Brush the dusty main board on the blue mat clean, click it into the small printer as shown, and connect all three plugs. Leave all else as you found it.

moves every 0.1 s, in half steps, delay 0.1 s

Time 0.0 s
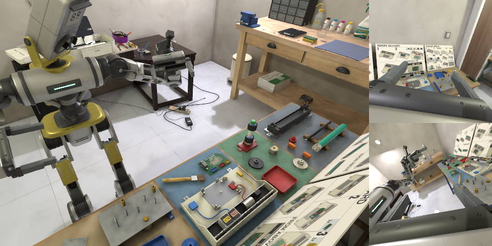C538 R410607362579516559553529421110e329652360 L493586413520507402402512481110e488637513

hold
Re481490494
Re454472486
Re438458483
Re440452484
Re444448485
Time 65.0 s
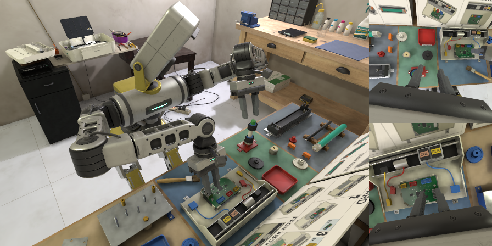C538 R525652357520594472420499440026e448601343 L560621409518588457408500461036e582603490

R526528507
R510532501
R503530500501500499500
R500528500
R500528500
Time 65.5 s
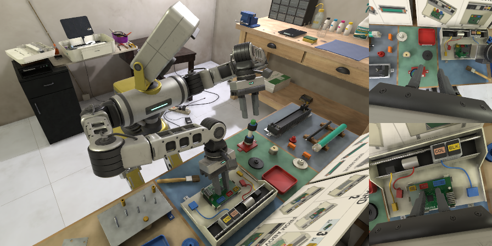C538 R532659359520594472420500440026e455604345 L560621409518588457408500461036e582603490

R500538500
R499546499
R499548499
hold
hold
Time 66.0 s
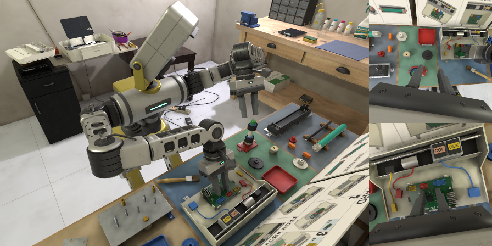C538 R532659359522593471420500440026e455604345 L560620410518588456408500461036e582603490

R499532501504500504504
R497514500
R494488500
R489462498503500503500
R481448488509500505500
R472462480518502513500
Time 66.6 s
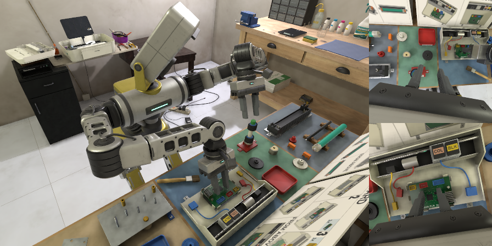C538 R531655359520594473420500440030e454603345 L560621409518588457408500461036e582603490

R464484471530502521500
R460500467538502526500
R457508464543504530500
R455510463544504531500
R455510466544502531500
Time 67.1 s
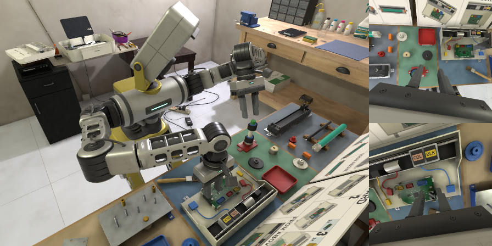C538 R522651351501600500418501442030e450605342 L560621409518588457408500461036e582603490

R458512469540502530500e517514505
R466512475531502525500e517502507
R476510484521502516500e512500505
R487510494510502506500e503494503
R496510499503500503500e500494503
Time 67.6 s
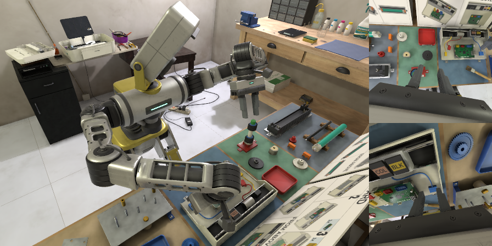C538 R512654344479592533417501444030e454609343 L560620409518588457408500461036e582603490

hold
R500502500
hold
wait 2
R497508503500498500500
R496514504500494500500
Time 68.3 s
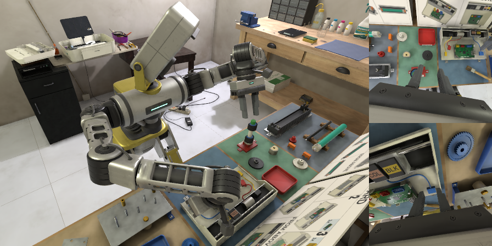C538 R511655344478591534417500444030e454608343 L560621409518588457408500461036e582603490

R496516504
R496516504
R495516506
R496516507
R498514506
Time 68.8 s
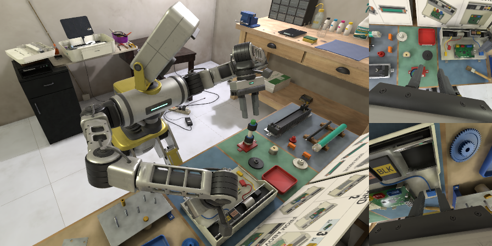C538 R510659345477591533418500442030e452610342 L560621409518588457408500461036e582603490

R497510503
R499506501
hold
hold
R499502501500500500470
hold
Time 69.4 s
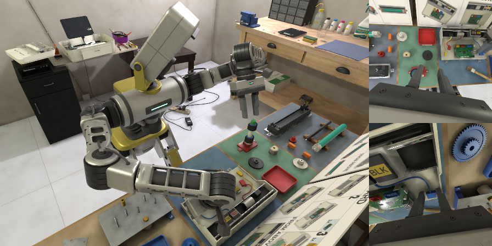C538 R510661346477591533418500442030e452610342 L560621409518588457408500461036e582603490

hold
hold
R501498499497500497500
R503486497488500492500
R505474494476502484500
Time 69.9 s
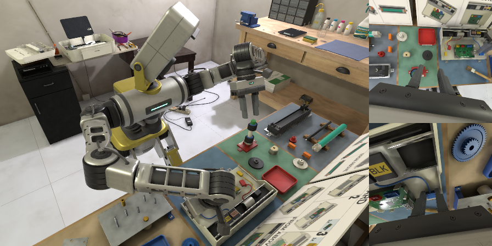C538 R510661346478592531419500442022e451610341 L560621409518588457408500461036e582603490

R511464494464502474500
R518466495457502467500
R526476501454500465500
R530486508453500466500
R530492511453500466500
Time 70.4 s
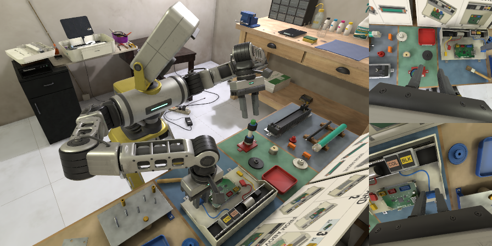C538 R514653345504600496418501443022e441601341 L560621409518588457408500461036e582603490

R530494511453498466500
R530494511453498466500e498472511
R532494512453498466500e508472515
R532496512453500466500
R530496511453500466500
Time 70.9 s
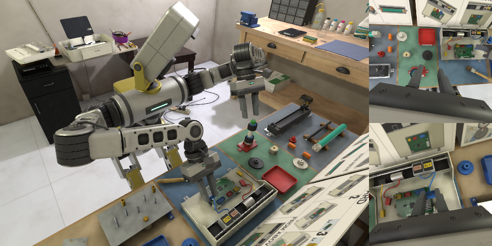C538 R523652348533583454419500442022e439593344 L560621409518588457408500461036e582603490

R530496511451500465500
R527498508455498466500
R523500504463498473500
R516502503473500479500
R509504502482500487500
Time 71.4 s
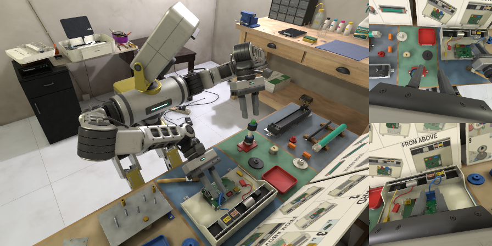C538 R529651350552547429419500441022e450593347 L560621409518588457408500461036e582603490

R503504500490500494500e514500505
hold
hold
hold
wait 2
R500502500
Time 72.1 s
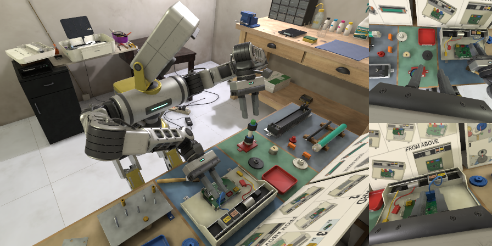C538 R530652351554540426419500441022e454594349 L560621409518588457408500461036e582603490

R500504500
R500506500
R500508500
R500512500
R500516500
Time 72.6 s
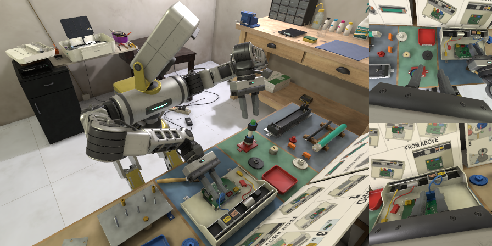C538 R530653351554540426419500441022e455595348 L560621409518588457408500461036e582603490

R500518500
R499522501
R499528501
R500530500
R499532499
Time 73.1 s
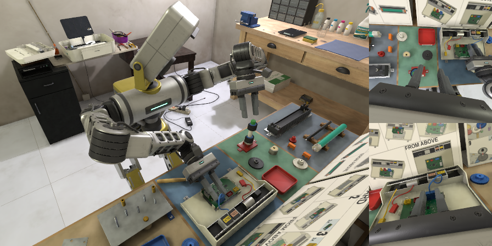C538 R530655351555537425419501441023e456597348 L560620409518588456408500461036e582603490

R499530499
R499522499
R497512500
R497504500
R499496501
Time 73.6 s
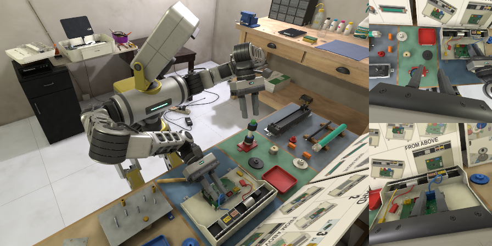C538 R530655351555538425419500441023e456597348 L560621409518588457408500461036e582603490

hold
hold
hold
R500500500
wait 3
R500500500500500500510 L500500500500500500486
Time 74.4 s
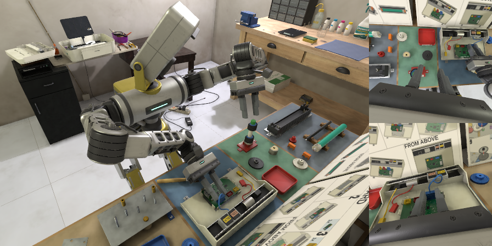C538 R530655351554540426419500441022e455596348 L560621409518588457408500461036e582603490

R500500500500500500507
hold
hold
R499500501
R493492507
R488484513501500501500 L500502500
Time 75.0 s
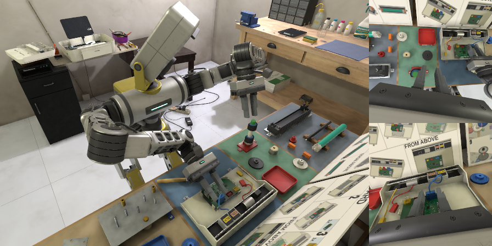C538 R530654351554540426419500441029e455596348 L560621409518588457408500461022e582603490

R478474515509500508500 L498510490506500502500
R467468513519500514500 L496520475513500506500
R452460503525498520500 L490536451526498513500
R437458493527494524500 L487548433536498516500
R425456485525490523500e374478485 L487558421542498516500
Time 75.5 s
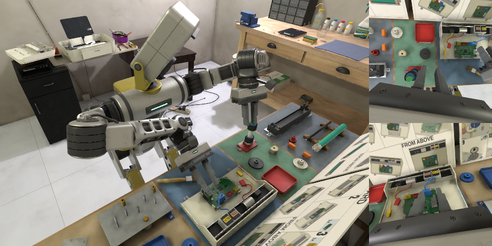C538 R521646354550556434420499440029e445591347 L559626402512594470408499461022e583601482

R415454484522486520500e365488493 L485562420544500517500
R410450484519486517500 L484562419544500520500
R410452484519486517500 L484562419542498519500e457508371
R414456483517488517500 L487558424541498517500e444506379
R420458482515488516500 L490552430536498516500e433508385
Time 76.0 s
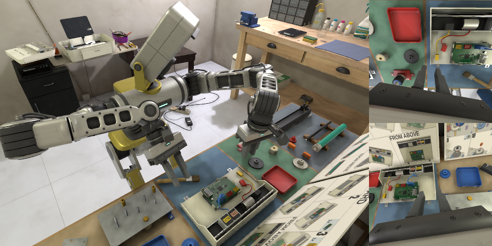C538 R498633349546575453428499430029e411589345 L555643380495599510409500460022e576601447

R421458484515488516500 L491548438532498515500e427516395
R418458484517488517500 L491544450526500510500
R424460486515490516500 L492532466517500507500
R441468488511492512500 L496520486
R464480492506494508500 L500510497501500501500
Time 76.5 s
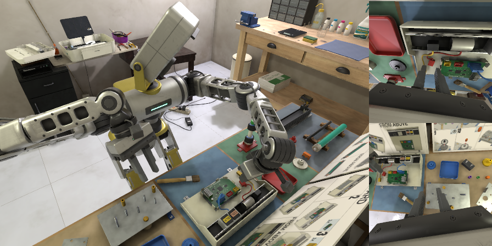C538 R477622345539587468436500423029e390597349 L552654367485593534409500459022e558607421

R484492497
hold
hold
hold
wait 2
L501506501498496506500
